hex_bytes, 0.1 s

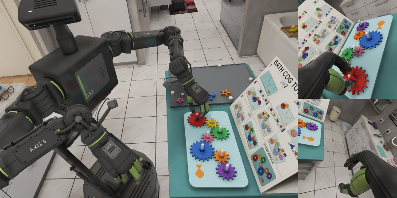R -133 556 334, -1 100 0, 82 1 -58, 45, tips 15 17 124, 24 76 125, 7 77 125, -10 40 66, -22 39 59. L 129 674 672, 1 100 -5, -72 4 70, 17, tips 16 -30 123, 24 -62 125, 5 -61 125, -10 -43 56, -22 -42 51. Base. Camera 738, -8 64 76, 99 12 0

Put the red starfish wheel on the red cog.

800800800800800800873800800800800800800800800800800800800800800800800802819800800800FA2800800800800800800800800800800800800800800800800800800
